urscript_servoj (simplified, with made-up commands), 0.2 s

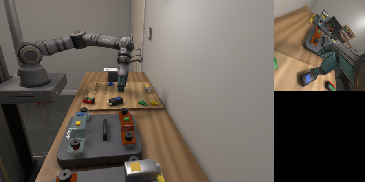R joints -31 75 -84 73 39 76 72, 529 -179 118, 0 0 -100, -32 -95 0, 51, tips 12 7 104, 20 71 106, 5 71 106. Torso joints 576. Base. Camera 479 -910 424, 15 90 -40, 99 -14 5
servoj([-0.5484, 1.3124, -1.4744, 1.2725, 0.6857, 1.3297, 1.2622])
rq_move(94)
set_thumb([0.012, 0.007, 0.104])
set_index([0.020, 0.071, 0.106])
set_middle([0.005, 0.071, 0.106])
set_torso([0.576])
set_base([0.000, 0.000, 0.0000])

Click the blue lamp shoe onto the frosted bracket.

servoj([-0.6916, 1.2987, -1.4881, 1.3733, 0.6711, 1.3347, 1.2906])
set_index([0.021, 0.071, 0.106])
set_base([0.000, 0.000, -0.0001])
